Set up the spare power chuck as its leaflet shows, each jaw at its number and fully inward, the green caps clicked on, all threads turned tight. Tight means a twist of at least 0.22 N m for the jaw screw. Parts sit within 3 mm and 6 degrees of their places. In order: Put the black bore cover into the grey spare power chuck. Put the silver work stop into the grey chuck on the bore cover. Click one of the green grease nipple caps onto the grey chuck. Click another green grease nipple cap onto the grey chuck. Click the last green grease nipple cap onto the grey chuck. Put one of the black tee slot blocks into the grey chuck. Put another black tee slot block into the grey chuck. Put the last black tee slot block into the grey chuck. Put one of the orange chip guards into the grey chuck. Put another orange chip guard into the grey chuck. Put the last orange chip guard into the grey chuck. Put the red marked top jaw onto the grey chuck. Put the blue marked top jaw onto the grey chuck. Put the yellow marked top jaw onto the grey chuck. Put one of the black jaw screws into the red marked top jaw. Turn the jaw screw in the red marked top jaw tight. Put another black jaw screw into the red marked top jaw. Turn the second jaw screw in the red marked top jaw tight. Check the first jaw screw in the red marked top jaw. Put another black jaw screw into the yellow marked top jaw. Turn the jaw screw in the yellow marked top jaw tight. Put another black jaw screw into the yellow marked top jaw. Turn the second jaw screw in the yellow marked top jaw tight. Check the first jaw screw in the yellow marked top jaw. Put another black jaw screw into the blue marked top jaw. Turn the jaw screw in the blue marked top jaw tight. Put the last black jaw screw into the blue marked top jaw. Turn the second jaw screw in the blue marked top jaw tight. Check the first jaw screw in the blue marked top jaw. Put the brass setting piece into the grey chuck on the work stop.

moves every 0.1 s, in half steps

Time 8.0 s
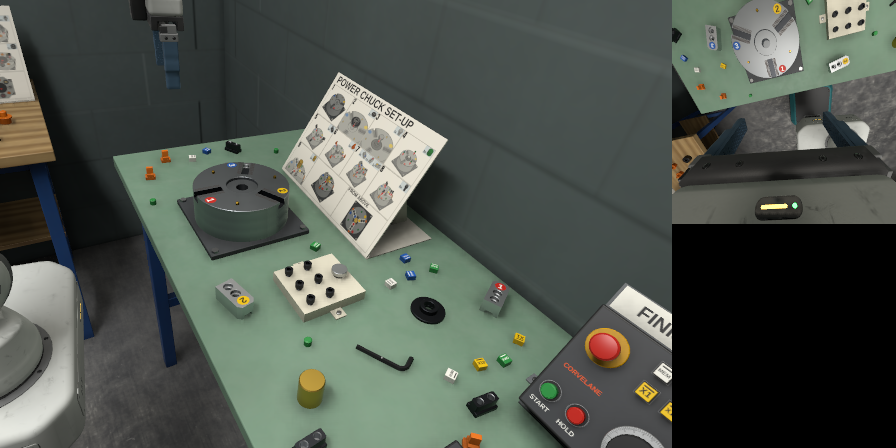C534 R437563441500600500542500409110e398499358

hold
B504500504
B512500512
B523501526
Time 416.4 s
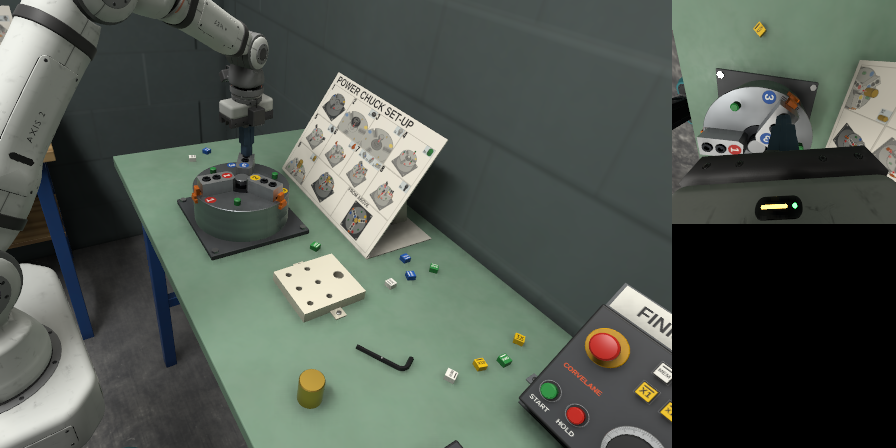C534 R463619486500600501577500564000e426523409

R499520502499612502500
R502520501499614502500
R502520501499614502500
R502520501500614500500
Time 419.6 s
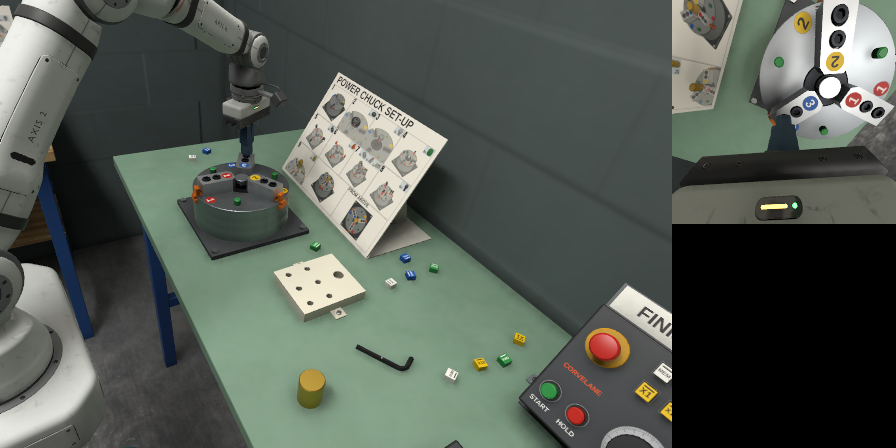C534 R463619486500600500464500407000e426523409

R500500500500386500500
R498500499500384500500
R498500499500384500500
R500502500500394500500
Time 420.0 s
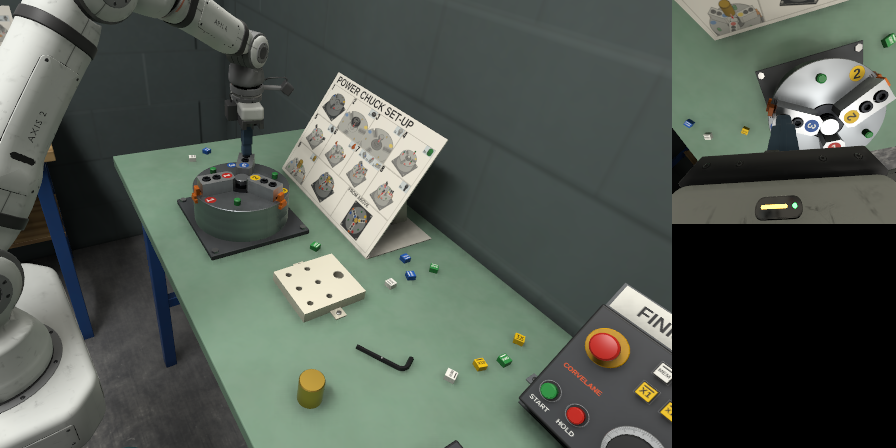C534 R463619486500600500548500412000e426523409

R500512500500434500500
R500520500500484500500
R500520500500544500500
R500520500500592500500
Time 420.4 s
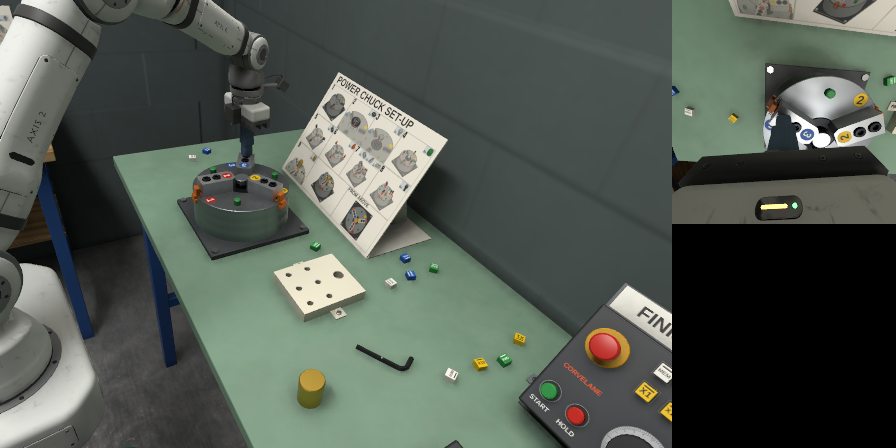C534 R463619486500600501561501421000e426523410

R500520500499612502500
R500520500499616502500
R500520500499618502500
R500520500499618502500
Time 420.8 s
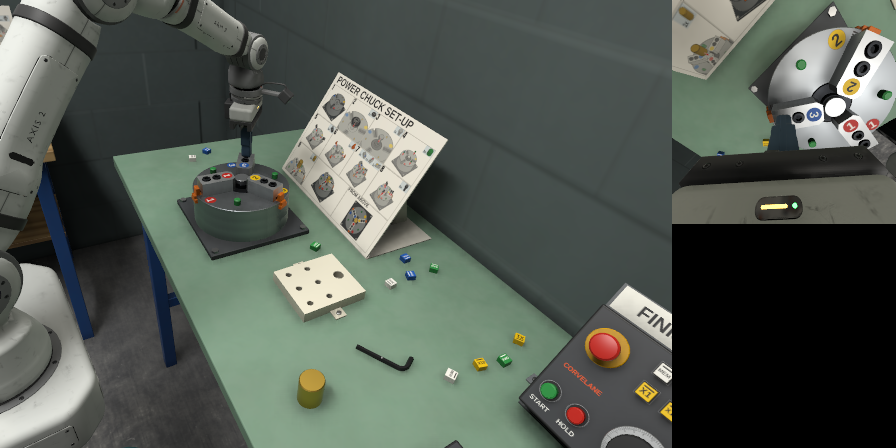C534 R463619486500600501481501402000e426523410

R500520500499618502500
R500520500500616500500
R502520501500616500500
R502520501499618502500
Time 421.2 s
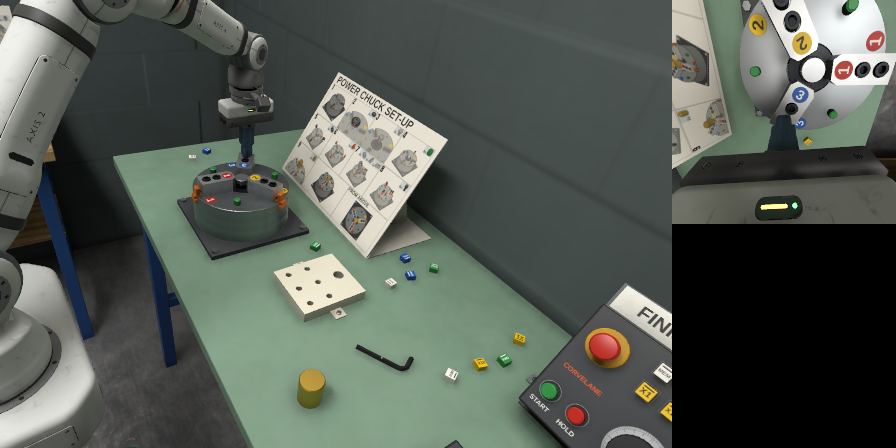C534 R463619485501600501414501450000e426523410

R498520503499618502500
R496520505500610500500
R498520506500570500500
R501520508500528500500
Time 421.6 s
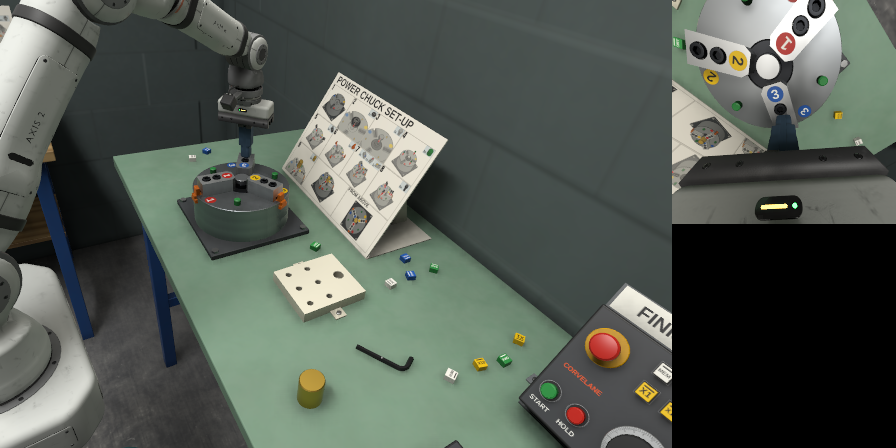C534 R463619485500600499402500518000e426523410

hold
hold
R501508508
R502498507501494498521
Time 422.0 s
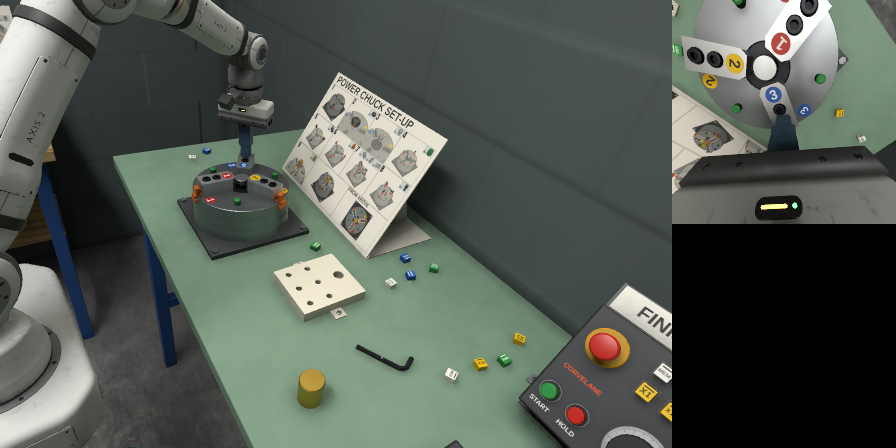C534 R463619485500600499402500521000e426523410

R502496504503452500500
R501496496502408501500
R504498495500388500500
R503500500500382500500
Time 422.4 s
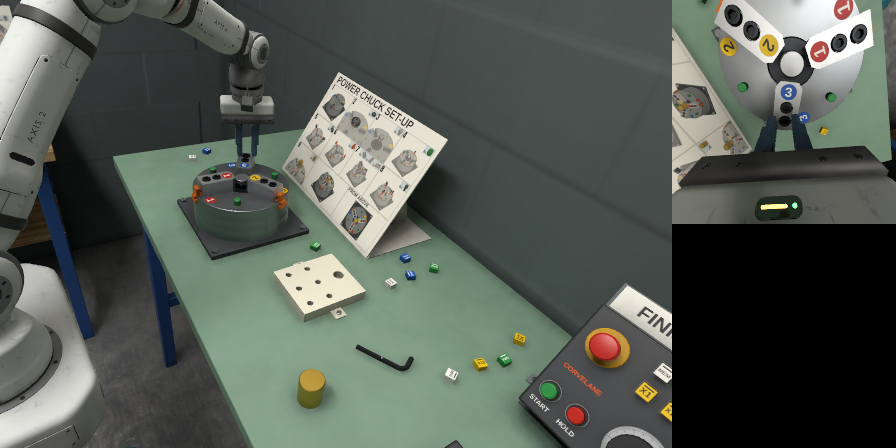C534 R464619485500600500406500465021e426523409

R502500501500382500500
R502500501500382500500
R502500504500382500500
R502500504500382500500
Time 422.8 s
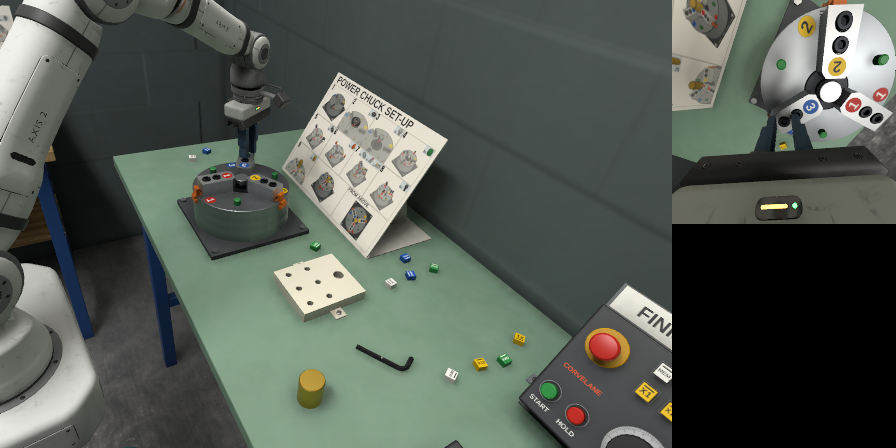C534 R464619486500600500468500405021e426523409

R500500503501380498500
R499500502501380498500
R498500503498382499500
R498500503498382499500
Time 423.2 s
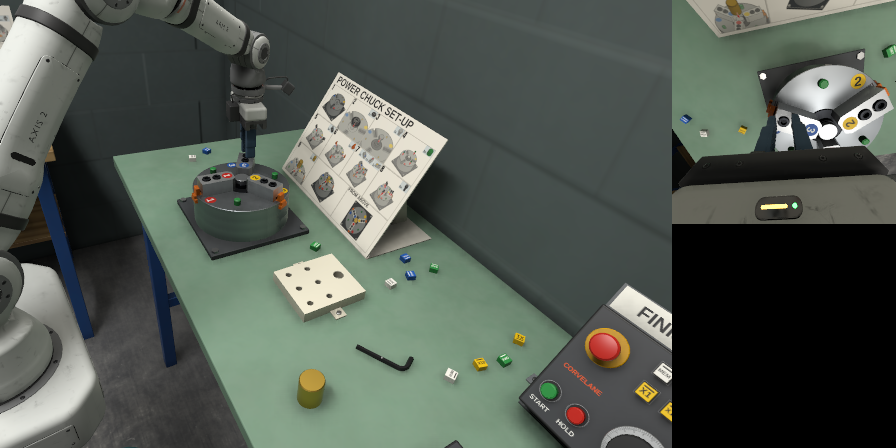C534 R464619486500600500554500416021e426523410

R496500502500382500500
R497498500500382500500
R497500500500382500500
R497500500498382499500
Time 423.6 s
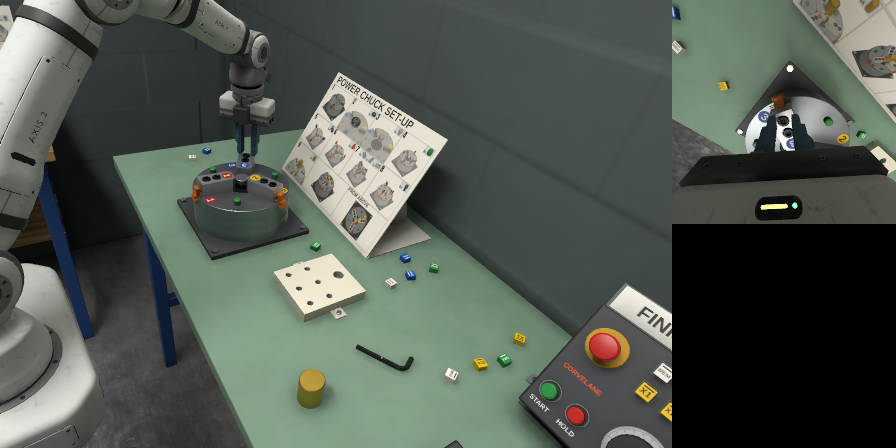C534 R463619487500600500599500489021e426523410

R496500499498382499500
R496500499500390500500
R498504499500430500500
R501508498
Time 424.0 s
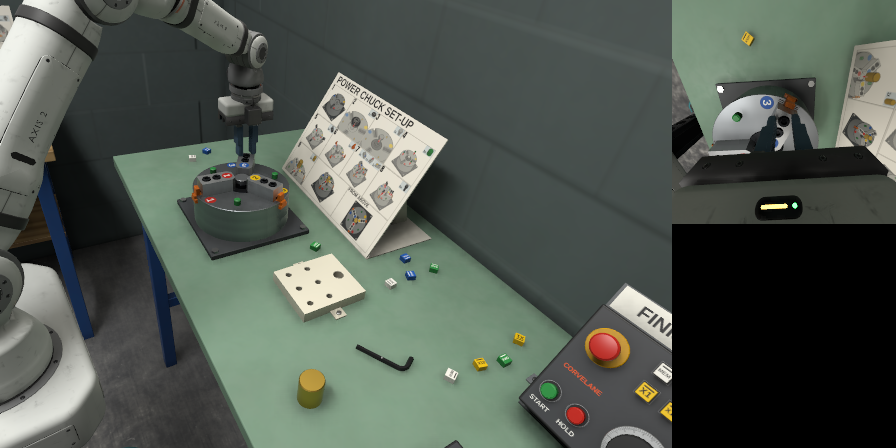C534 R463619487500600500581500559021e426523410

hold
R500502500500500500500
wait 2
R500500500500500500479
hold
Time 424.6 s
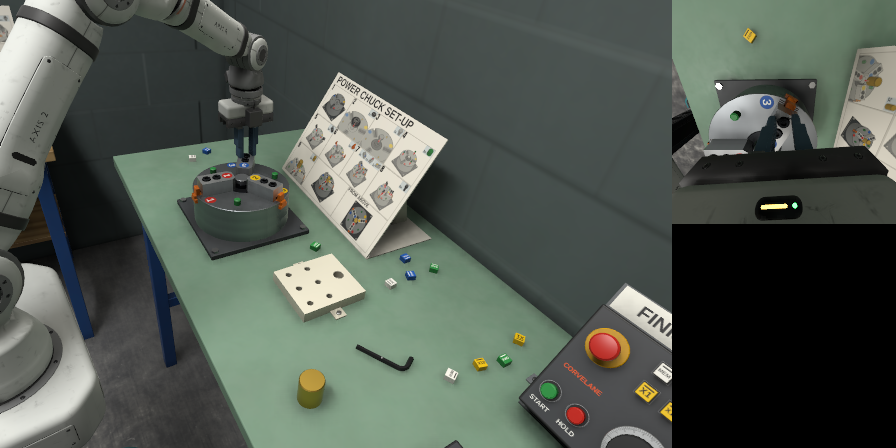C534 R463620487500600500580500560021e426524410

hold
hold
hold
hold
R500500500500508500500
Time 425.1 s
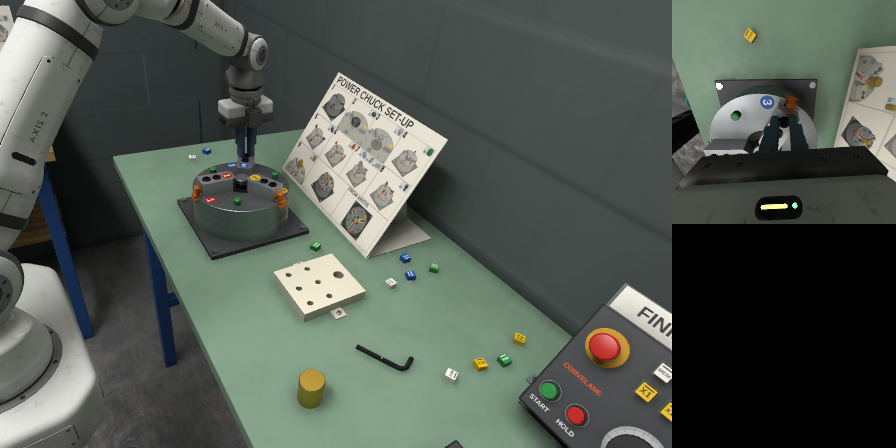C534 R463620486500600500580500560013e426524410

R500500500500524500500
R502500501500534500500
R502500501500538500500
R500500500500488500500
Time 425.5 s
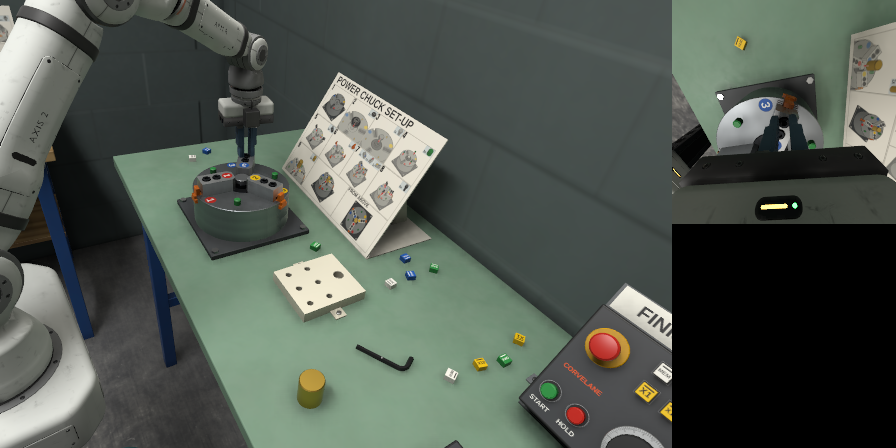C534 R463620487500600500590500543014e426524410

hold
hold
hold
hold
R500500500501512498500
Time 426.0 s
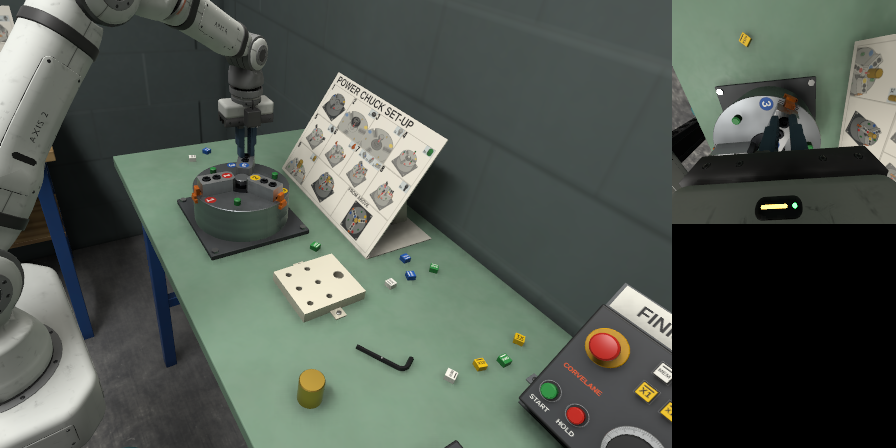C534 R463620487500600500585501553013e426524410

R503498500501524498500
R502498501500520500500
hold
hold
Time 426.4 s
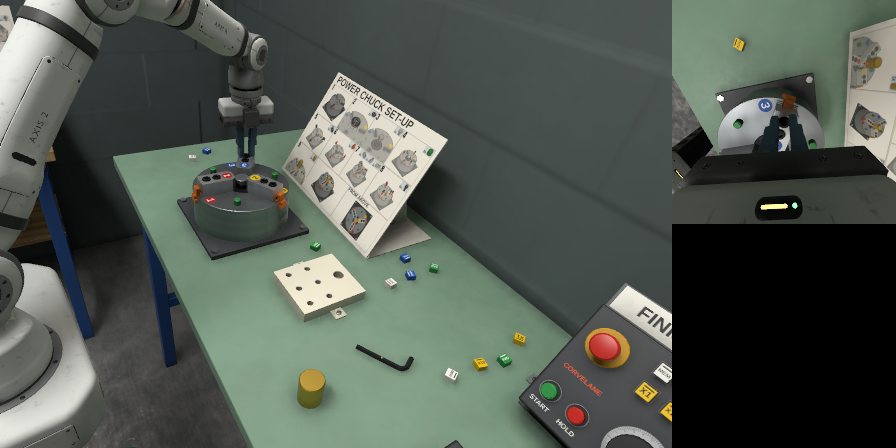C534 R463620486500600499590500544013e426524410

R502498501501502498510
R502498501501502498507
hold
hold
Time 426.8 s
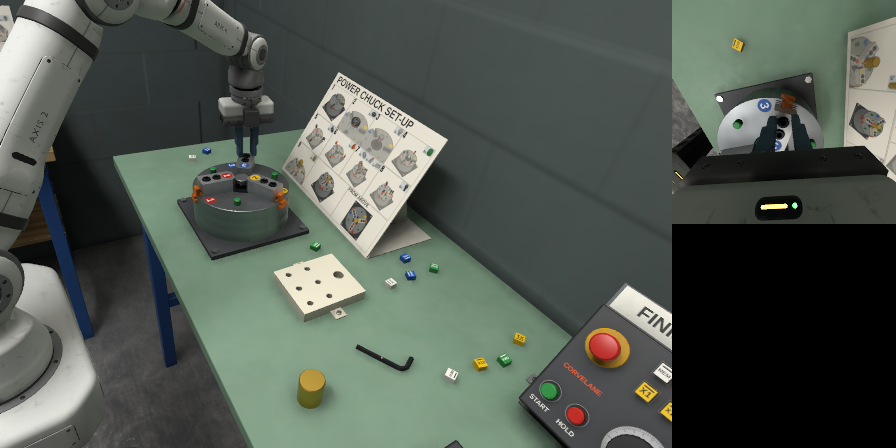C534 R463620487501600500590500543020e426524410

hold
R498494499
R499488494500498500500
R504490472500484500500
R509496453500472500500
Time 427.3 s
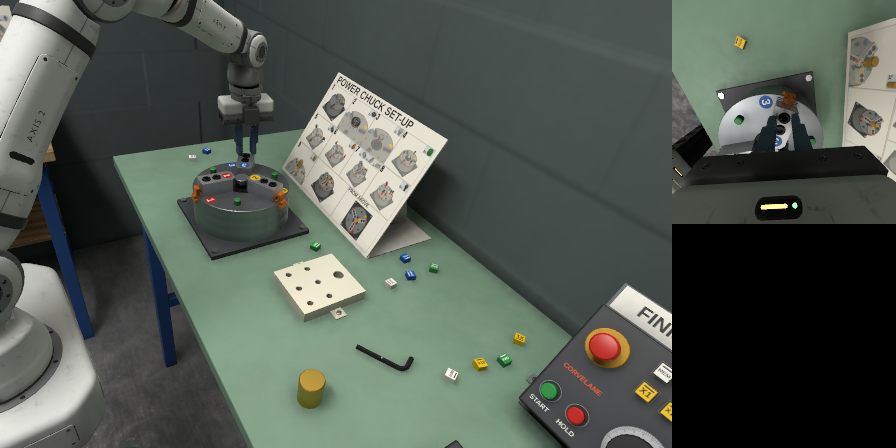C534 R463618484501600500588500547020e426522408

R506500464500480500500
R501504486
R500510500
R500510500
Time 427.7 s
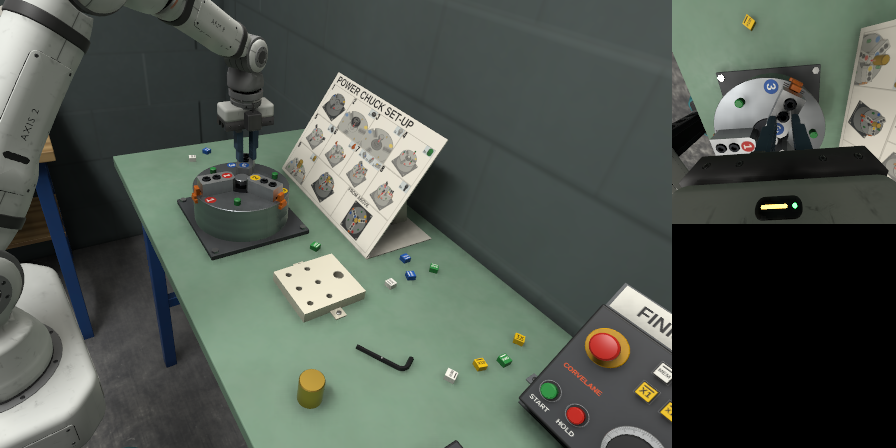C534 R464619480500600500584500555020e426520405

hold
R500500500
hold
hold
R500500500500500500479
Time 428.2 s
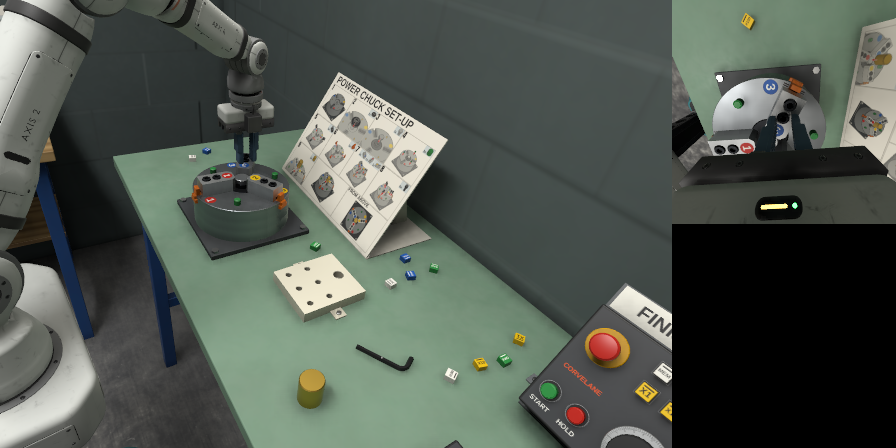C534 R464620480501600500584500555020e426520406

hold
hold
hold
hold
